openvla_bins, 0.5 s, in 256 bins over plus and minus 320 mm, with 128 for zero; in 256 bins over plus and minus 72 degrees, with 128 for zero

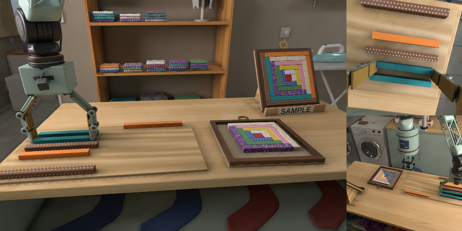R -350 76 725, 0 92 40, -100 4 -8, 168. Base. Camera 371, 0 -92 -40

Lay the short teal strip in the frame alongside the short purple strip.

132 116 123 127 125 126 230 128 128 128
